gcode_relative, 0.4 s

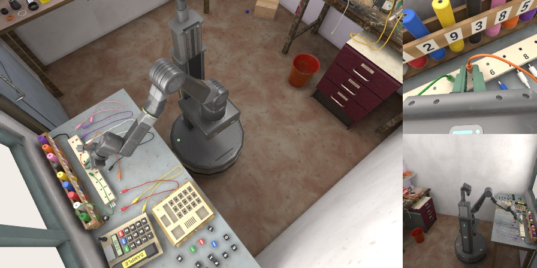R 22 -699 66, -24 -67 -70, -94 34 -1, 10. Base. Camera 617 -469 1155, -34 23 -91, 60 80 -2

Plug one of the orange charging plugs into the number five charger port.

G91 G1 X-0.3 Y0.1 Z-9.2 A0.0 B0.5 C0.5 S0.2
